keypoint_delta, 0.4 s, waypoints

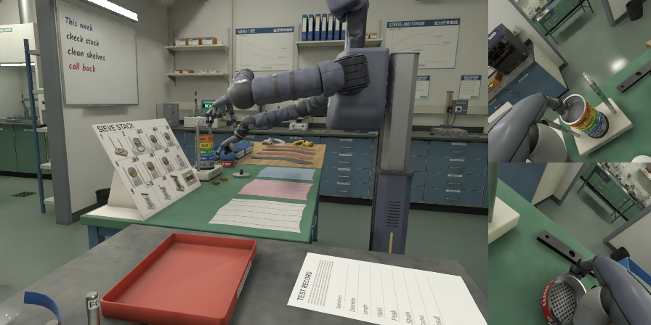R -82 297 1692, 0 100 0, -97 0 26, 70, tips 15 5 125, 24 89 126, 6 90 125, -10 43 56, -22 42 51. L -94 94 1436, -1 100 0, 97 1 -26, 96, tips 15 9 124, 23 -103 125, 6 -103 125, -10 -40 66, -22 -39 59. Base. Camera 1150, 0 18 98, 100 -1 0

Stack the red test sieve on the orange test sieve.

R500500500486500504514500496t501529497i499486500m500485498r500500500l501499501 L556527496502500499502502499t500500500i500500500m500500500r500500500l500500499 B500500500
